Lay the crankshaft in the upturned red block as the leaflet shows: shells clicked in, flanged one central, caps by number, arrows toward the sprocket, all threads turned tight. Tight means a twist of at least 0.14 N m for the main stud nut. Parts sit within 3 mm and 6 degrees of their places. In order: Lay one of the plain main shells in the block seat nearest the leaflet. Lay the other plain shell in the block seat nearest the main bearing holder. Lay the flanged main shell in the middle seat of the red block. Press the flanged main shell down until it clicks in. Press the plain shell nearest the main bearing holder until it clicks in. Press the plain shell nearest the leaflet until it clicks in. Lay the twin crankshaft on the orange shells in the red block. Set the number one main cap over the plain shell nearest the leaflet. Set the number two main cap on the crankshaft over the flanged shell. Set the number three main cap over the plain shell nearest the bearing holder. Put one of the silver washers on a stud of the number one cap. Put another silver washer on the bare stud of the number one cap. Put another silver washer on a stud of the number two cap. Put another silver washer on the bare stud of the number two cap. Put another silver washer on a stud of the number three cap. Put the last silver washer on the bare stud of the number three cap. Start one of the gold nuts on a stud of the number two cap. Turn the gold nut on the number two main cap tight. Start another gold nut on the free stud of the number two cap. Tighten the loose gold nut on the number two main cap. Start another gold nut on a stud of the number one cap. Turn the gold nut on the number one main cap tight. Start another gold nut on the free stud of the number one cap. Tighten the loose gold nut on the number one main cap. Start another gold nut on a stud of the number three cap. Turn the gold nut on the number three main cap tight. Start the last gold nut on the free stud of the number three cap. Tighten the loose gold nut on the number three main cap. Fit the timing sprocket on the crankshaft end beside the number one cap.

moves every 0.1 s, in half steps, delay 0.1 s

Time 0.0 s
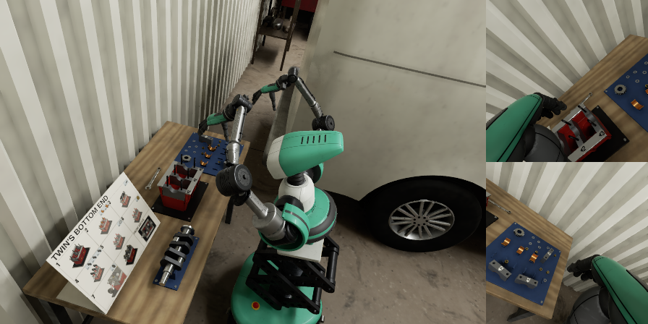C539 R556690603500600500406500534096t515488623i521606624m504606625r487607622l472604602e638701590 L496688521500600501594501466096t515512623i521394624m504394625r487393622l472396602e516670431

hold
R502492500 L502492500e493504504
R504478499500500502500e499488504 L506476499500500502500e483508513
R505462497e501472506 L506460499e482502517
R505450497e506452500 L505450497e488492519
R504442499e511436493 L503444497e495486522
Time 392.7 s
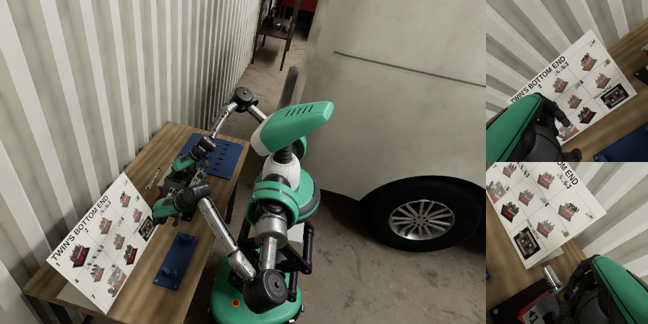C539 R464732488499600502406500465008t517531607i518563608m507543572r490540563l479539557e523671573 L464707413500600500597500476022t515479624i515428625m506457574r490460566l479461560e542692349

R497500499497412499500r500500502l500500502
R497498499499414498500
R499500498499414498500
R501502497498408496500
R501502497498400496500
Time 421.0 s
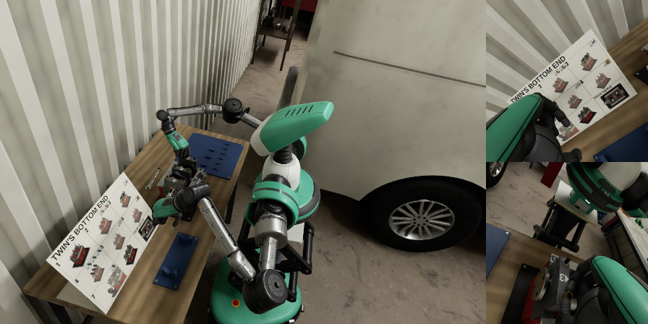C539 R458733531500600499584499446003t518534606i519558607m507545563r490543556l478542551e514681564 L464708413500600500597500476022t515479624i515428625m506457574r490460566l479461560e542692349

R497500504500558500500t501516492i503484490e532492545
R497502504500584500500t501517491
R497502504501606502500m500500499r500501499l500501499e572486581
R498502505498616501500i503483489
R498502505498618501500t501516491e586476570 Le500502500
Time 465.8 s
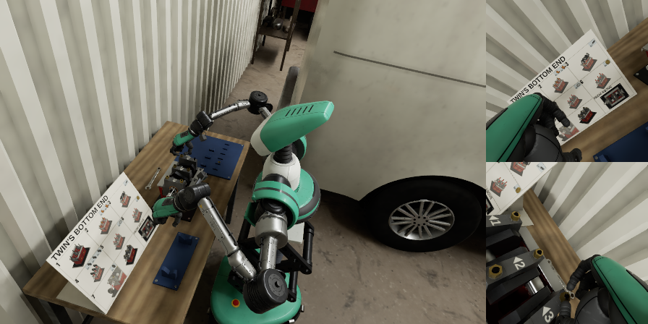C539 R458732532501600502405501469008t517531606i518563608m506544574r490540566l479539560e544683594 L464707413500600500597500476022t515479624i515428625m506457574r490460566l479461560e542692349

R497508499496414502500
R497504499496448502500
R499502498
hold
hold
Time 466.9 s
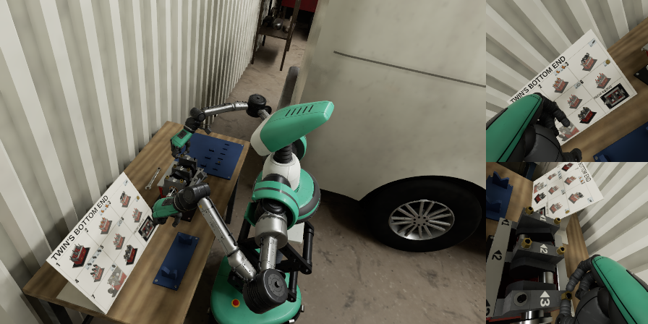C539 R457734532500600500430500429004t517533606i518560608m506544574r490540566l479539560e544688595 L464708413500600500597500476022t515479624i515428625m506457574r490460566l479461560e542692349

R500500500500514500500t500502498i500495497m500500499r500500499
R500500500500520500500t501512493i502487492m500500497r500500497l500500498
R501500502500538500500t503521488i505481486
R503498501500550500500t503522486i505480485m500500497r500500497l500500497e507480501
R501498502501536502500t504524485i505478484m500500497r500500497
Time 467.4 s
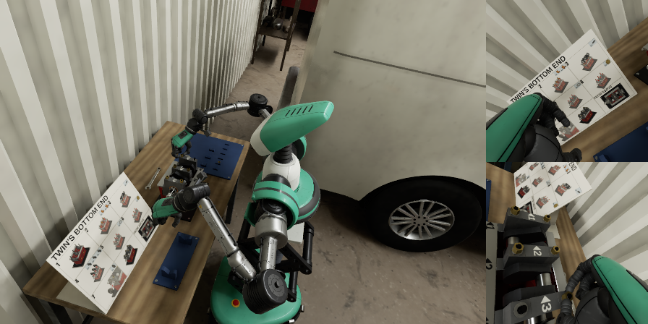C539 R457734532500600500417500445002t517534606i518558608m507544572r490540564l479540558e546687596 L464708413500600500597500476022t515479624i515428625m506457574r490460566l479461560e542692349

R501498502m500500497l501500498
Rm500500497r500500497l501501498
Ri505477483m500500497r500500497l500501498
R501500502501506497500
R501500502501526497500m500500497r500501497l500500498
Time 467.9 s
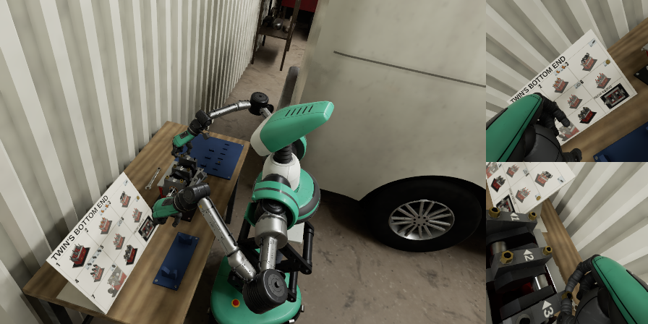C539 R458734532499600500409499458001t517535606i519558608m507544568r491540560l479540555e546685596 L464707413500600500597500476022t515479624i515428625m506457574r490460566l479461560e542692349

R501498502502544499500
R500498504502534499500m500500497l500501498
R499498503502514499500
Rt505523484i505477482m500501498r499501499l500501499
hold
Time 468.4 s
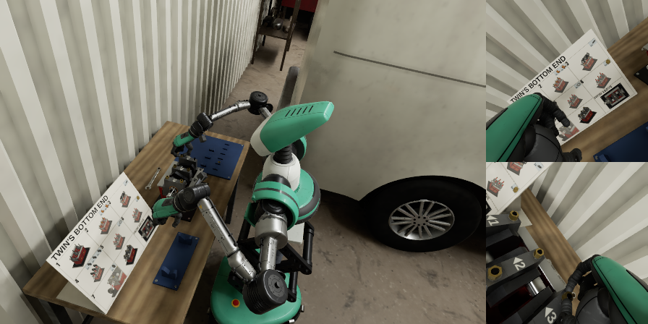C539 R458734532500600501402500481001t516535606i519558609m507544563r491541557l479541552e545683595 L464708412500600500597500476022t515479624i515428625m506457574r490460566l479461560e542692349

R502500504500502500500
R502500504500518500500
R501500502500530500500
R501498502500524500500
hold
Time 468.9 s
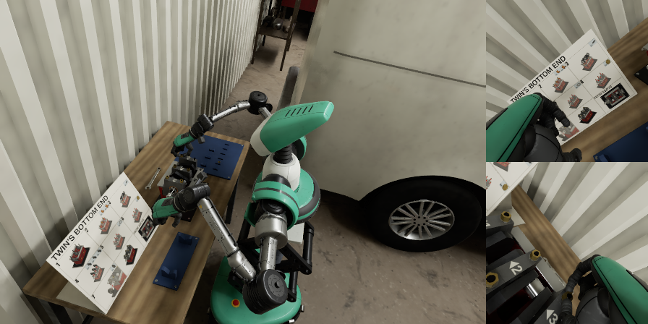C539 R458734532499600501400499492002t516534606i519558609m507545562r490542556l478542552e544683594 L464708412500600500597500476022t515479624i515428625m506457574r490460566l479461560e542692349

hold
hold
Rt503513493i502487492
R501500502t500499500i500499500
Ri499501500
Rt499498500i498502500
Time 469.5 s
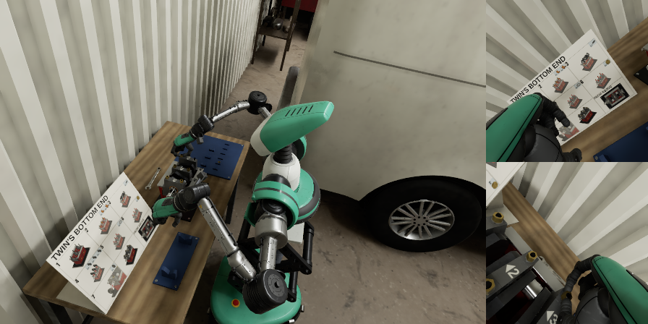C539 R458734533499600501400499496002t517534606i521558609m507545562r490542556l478542552e543683594 L464707413500600500597500476022t515479624i515428625m506457574r490460566l479461560e542692349

Rt499498500i499503500
R500498500t500497500i500503500
Rt500496500i500504500
Rt501499500m500499504r500499503l500499501
Ri499502499m500499506l500500503
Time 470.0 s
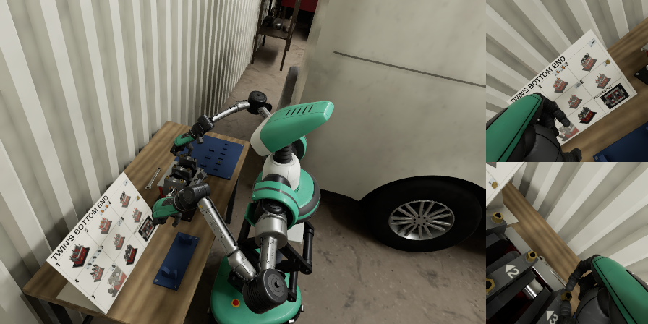C539 R458734533499600501400500496007t516531607i519561609m507545562r490542556l478542552e543683594 L464708413500600500597500476022t515479624i515428625m506457574r490460566l479461560e542692349

Rt501501500i499500499m500500507r500497505l500499504
Rm500500506r500499506
Rt501500500m500500506l501497504
R501496502t501498500i500502500r500501503l501498503
R503478501r500500502l501499503e504486500
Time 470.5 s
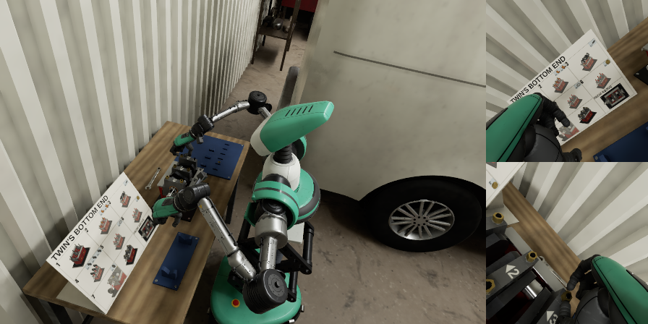C539 R458734532500600501400500496008t517530607i518564608m507544572r490540564l478540556e543683594 L464708413500600500597500476022t515479624i515428625m506457574r490460566l479461560e542692349

R508460507t500499500i500501500r500500502
R528456527500502500500
R551462551500506500500
R567474572500508500500
R579492582499510498500
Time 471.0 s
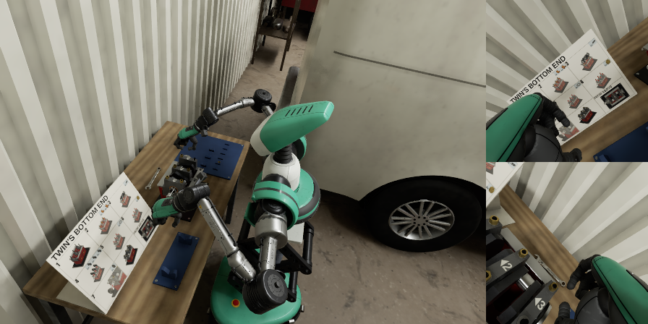C539 R464725538499600501400499498010t517529607i518565608m507544574r490540566l479539559e551681597 L464708412500600500597500476022t515479624i515428625m506457574r490460566l479461560e542692349

R579522582499510498500
R573550576501510497500
R567572568501510497500
R563582563502510499500
R560586562500510500500
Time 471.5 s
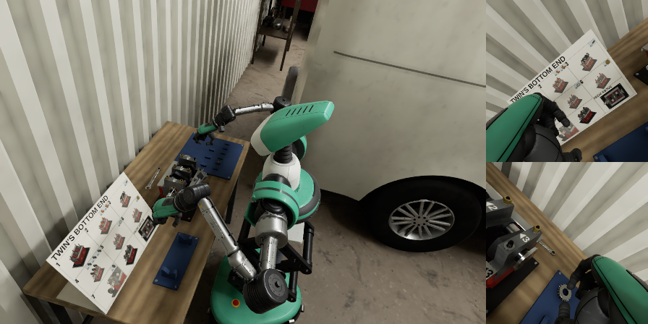C539 R482731558500600501400500507010t517529607i518565608m507544574r490540566l479539559e581691603 L464707413500600500597500476022t515479624i515428625m506457574r490460566l479461560e542692349

R560586562500510500500e592532479
R560584562500508500500e588528472
R557584559500508500500e578522472 Le497504499
R546582547500508500500e552508475
R533578533502506499500e528502489
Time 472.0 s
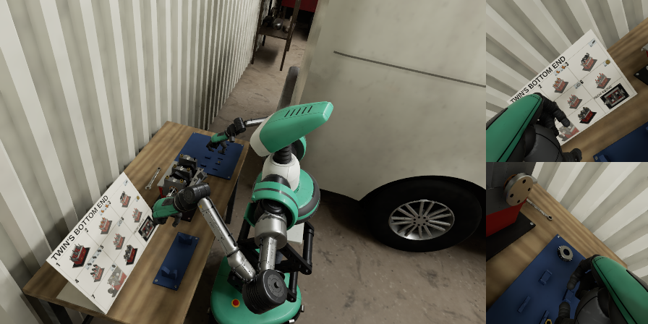C539 R500757577500600501401500516010t517529607i518565608m507544574r490540566l479539559e605699597 L464707413499600500597500476022t515479624i515428625m506457574r490460566l479461560e541693350

R518566520e507502497 Le502496499
R508548507
R501524502
R502508499
hold
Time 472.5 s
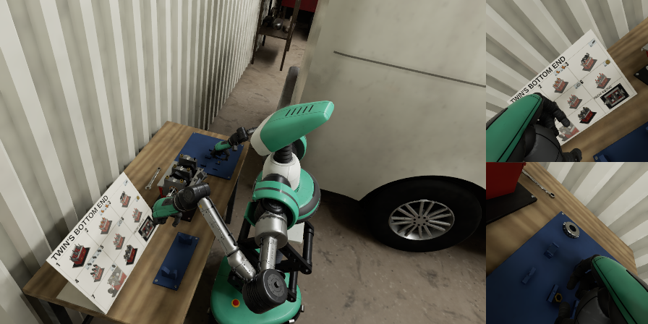C539 R505773582500600502402500519010t517529607i518565608m507544574r490540566l479539559e608700596 L464708413500600500597500476022t515479624i515428625m506457574r490460566l479461560e542692349

hold
R498514501498502501500
R497528499
R497532499
R499526498
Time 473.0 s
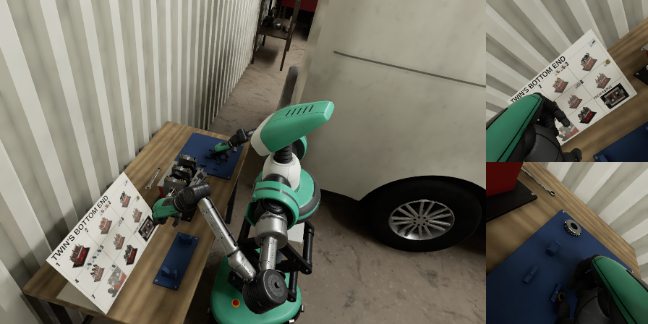C539 R505775581500600501402500520010t517529607i518565608m507544574r490540566l479539559e607700597 L464707413500600500597500476022t515479624i515428625m506457574r490460566l479461560e542692349

R500514500
hold
hold
Rt500505500i500495500
hold
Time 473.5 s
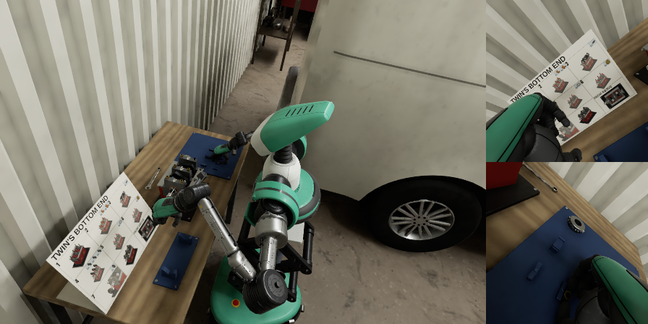C539 R504779581500600501402499520010t517529607i518565607m507544574r490540566l479539559e605699597 L464707413500600500597500476022t515479624i515428625m506457574r490460566l479461560e542692349

hold
Rt500502500i500496501
Rt500497500i500499500
Rt500499499i500498499m500500499r500501499l500500499
Rt501502498i501497498m500500497r500500497l500500497
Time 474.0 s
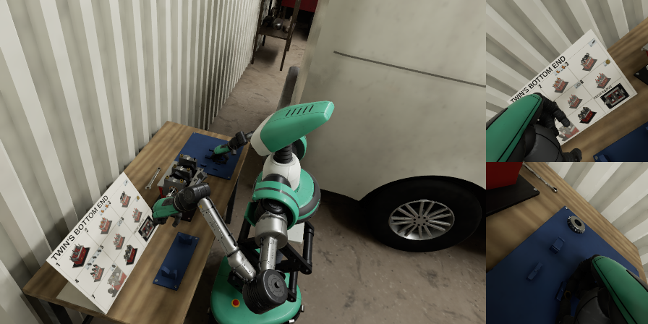C539 R504779581500600501402499520005t517532607i518560608m507544574r490540566l479539559e605699597 L464708413500600500597500476022t515479624i515428625m506457574r490460566l479461560e542692349

Rt501505498i501496498l501500497
R501496502m500500497r500500497
R501488502i500496499m500500497r500500497l501501497
R499482503t500503499m500500497r500500497
R500478504m500500497r500500497
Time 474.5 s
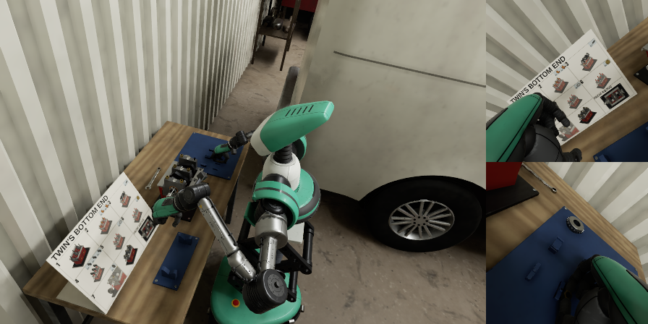C539 R504778582500600501402500520002t518534606i518558607m507544569r490540562l479539555e606699597 L464707413500600500597500476022t515479624i515428625m506457574r490460566l479461560e542692349

R501476506t500504499i501495499m500500497r500500497l500500498
R502480504i501495498m500500497l500500498
R501486502
Rm500500497r500501498l500501499
hold
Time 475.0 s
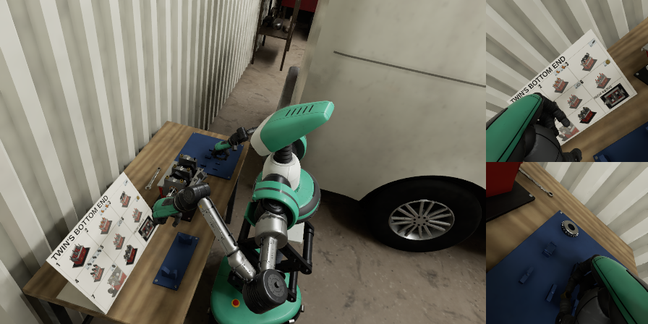C539 R505773583500600501402500520002t518534606i519558608m507544565r490540559l479540552e608699596 L464707413500600500597500476022t515479624i515428625m506457574r490460566l479461560e542692349

hold
R500484500m500501499r499501499l500501499
R497468499502498499500
R493456490502484499500
R489450481500468500500r500502499
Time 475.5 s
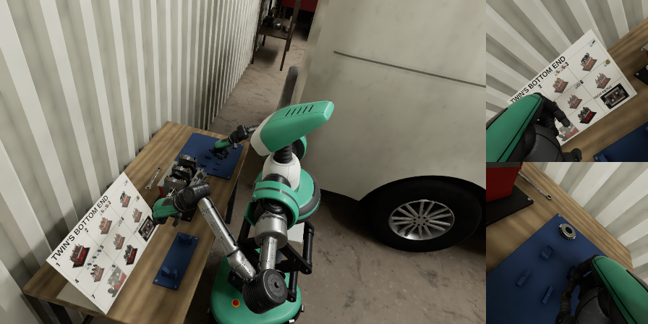C539 R504768582500600502402500518003t518534606i519558608m507545563r490541557l478542551e609699596 L464707413500600500597500476022t515479624i515428625m506457574r490460566l479461560e542692349

R485450472500454500500
R481450465499442498500
R477446460499434498500e467500514
R474442459498428501500
R473442457498426501500
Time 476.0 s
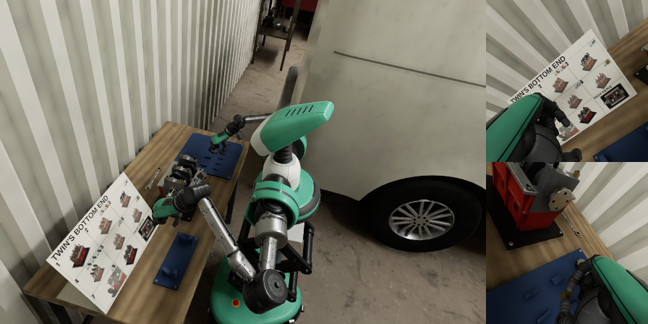C539 R499754573500600502406501467003t518534606i519558608m507545563r490543556l478542551e605697598 L464708413500600500597500476022t515479624i515428625m506457574r490460566l479461560e542692349

R475442456500426500500
R475442456499426498500
R475442456499426498500
R475442456499428498500
R474442455498428501500e402468504
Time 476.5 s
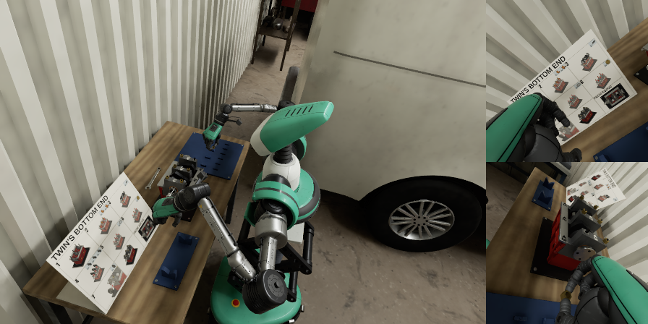C539 R493738561500600501449501414003t518534606i519558608m507545563r490543556l478542551e585694603 L464707413499600500597500476022t515479624i515428625m506457574r490460566l479461560e542692349

R474444455498426501500
R474448455500426500500
R472460451501428497500
R469470448501428497500
R467482445500428500500e393476456
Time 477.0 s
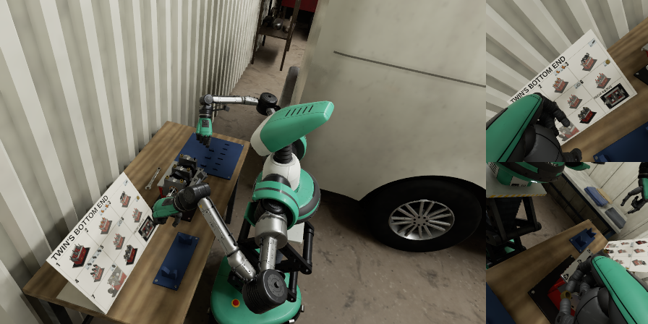C539 R486725549499600500510501400003t518534606i519558608m507545563r490543556l478542551e558686600 L464707413500600500597500476022t515479624i515428625m506457574r490460566l479461560e542692349

R467492440500428500500
R466502438500430500500
R467510440500434500500
R472510449500444500500e426496438
R476512458500454500500e446494446
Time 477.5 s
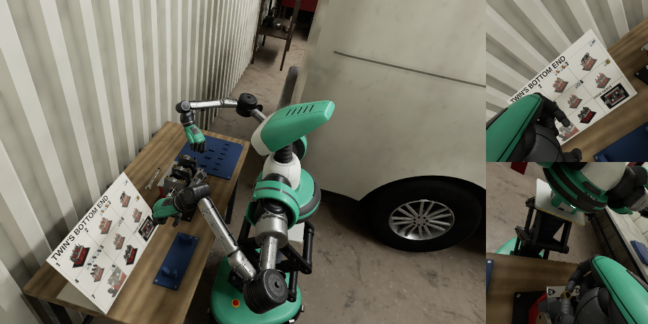C539 R476724532500600499574500432003t518534606i519558608m507545563r490543556l478542551e530683585 L464708413500600500597500476022t515479624i515428625m506457574r490460566l479461560e542692349

R485520474500470500500
R493524486501484502500
R497518495501494502500
hold
hold
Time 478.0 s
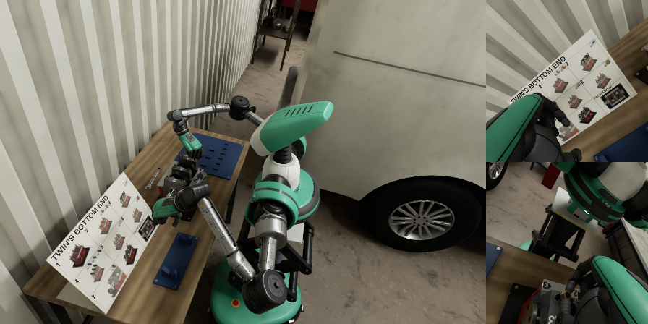C539 R473729526500600500586500448003t518534606i519558608m507545563r490543556l478542551e521684576 L464707413500600500597500476022t515479624i515428625m506457574r490460566l479461560e541693350

hold
R503502501
R505506502497500499500
R505508502
R503510501
R501510502
R500510500t499504499i501494497
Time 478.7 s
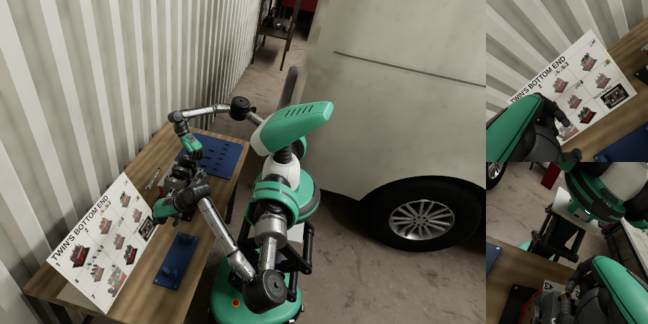C539 R474730527500600499586499448003t518534606i519558608m507545563r490543556l478542551e522685577 L464707413500600500597500476022t515479624i515428625m506457574r490460566l479461560e541692350

R500510500
R500510500
R501508502
R500498500
R500498500
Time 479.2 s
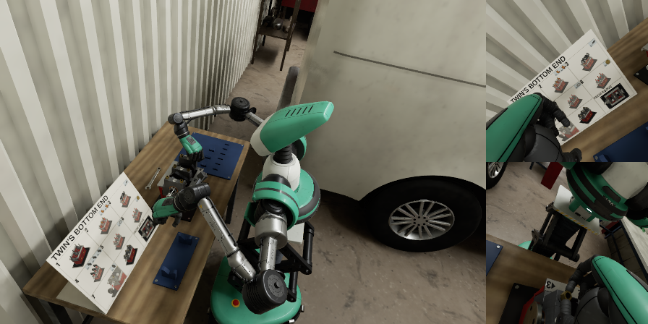C539 R474733526500600498586499448003t517533607i518557607m507545563r490543556l478542551e522686577 L464707413500600500597500476022t515479624i515428625m506457574r490460566l479461560e541692350

hold
hold
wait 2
R498502501500512500500t500506497i501493496m500500501
R496502502501524502500t501512494i502489493m500500502r500500501l500500501
R496502502503540501500t502517491i504484490m500500501
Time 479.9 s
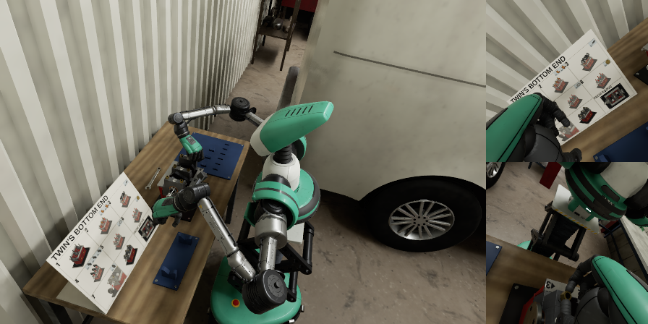C539 R474733526500600499585499447003t517533607i518557608m507545563r490543556l478542551e522686578 L464707413500600500597500476022t515479624i515428625m506457574r490460566l479461560e541692350

R497502504502558499500i504484489
R495502504500584500500m500500499r500500499e554496550
R496502506501606502500l500500499
R497502508501616502500e589494562
R497502508498618501500
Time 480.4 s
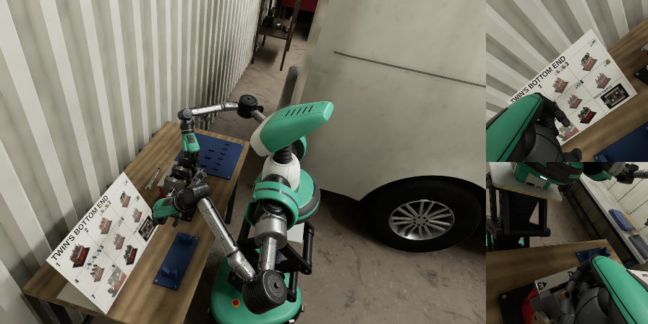C539 R473733527500600500543501410002t518534606i518557607m507545563r490543557l478542552e534686589 L464708412500600500597500476022t515479624i515428625m506457574r490460566l479461560e541692350

R500502509498612501500e587488543
R502502508499606503500e574480529
R501502506501600502500
R503502505500592500500
R504502505498588501500
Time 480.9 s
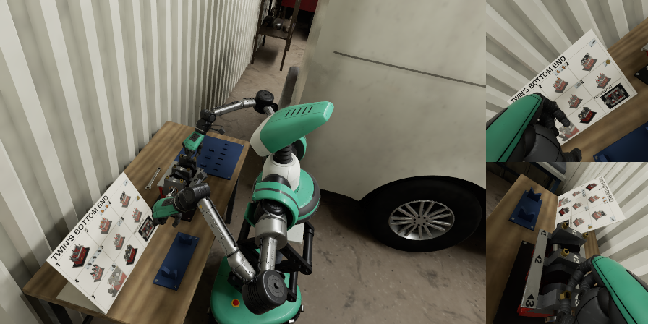C539 R473733528499600502437501423002t518534607i518557607m507545563r490543556l478542551e554682598 L464707412500600500597500476022t515479624i515428625m506457574r490460566l479461560e541692349

R504502505500588500500
R504502505500590500500
R505502502502594499500
R505502502502604499500
R506502499502612499500
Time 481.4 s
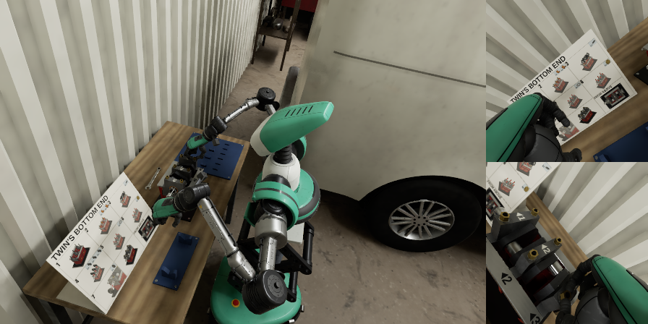C539 R474733529500600501400500497002t518534606i518557607m507545563r490543556l478542551e552677597 L464708412500600500597500476022t515479624i515428625m506457574r490460566l479461560e541693349

R506502499502616499500e407460433
R505502497502616499500
R505502497502618499500e415468414
R505502496502618499500e436440402
R503502496502618499500e454430398
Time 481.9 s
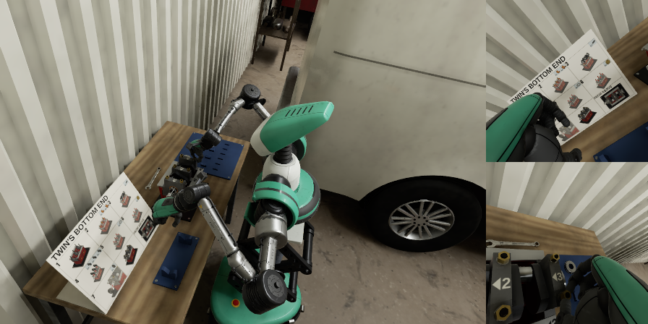C539 R475733529500600500450500586002t518534607i518557607m507545563r490543556l478542551e530668579 L464707413500600500597500476022t515479624i515428625m506457574r490460566l479461560e541692350

R501500497502600499500e468454418
R500500500501554497500
R500500500499516498500e497490484
hold
hold
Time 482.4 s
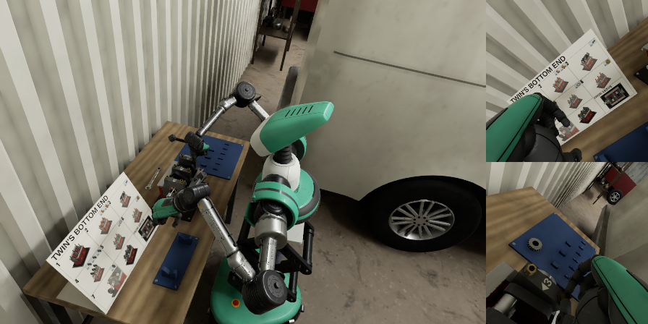C539 R476733528501600500515500599002t518534607i518557607m507545563r490543556l478542551e523658563 L464708412500600500597500476022t515479624i515428625m506457574r490460566l479461560e541692349

R498500501500498500500t500510495i502489494
R496500502500496500500t500502499i500498499
R494500501500492500500t500499500i500501500
R496500502500482500500t500498500i500502500
R497498504500452500500t501497501i500502500
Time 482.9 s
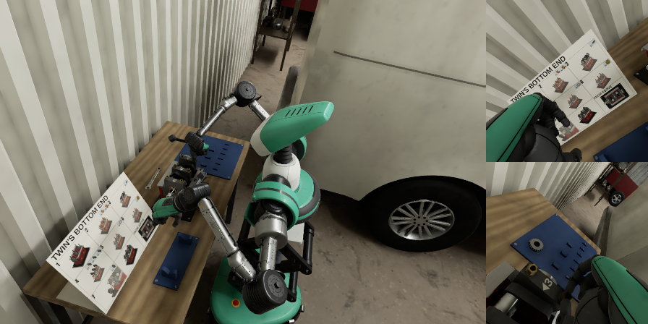C539 R475733528501600500512500599003t517533607i518558608m507545563r490543556l478542551e523657563 L464707413499600500597500476022t515479624i515428625m506457574r490460566l479461560e541692350

R499496503498422501500t501497500i500503500
R501494502498400501500t501497500e552494559
R501492502500388500500t500498499
R498494501500384500500t499500500i499502500m500499504r500499502l501498502e576514581
R498498501500382500500t499501500m500500506r500498506l501497503
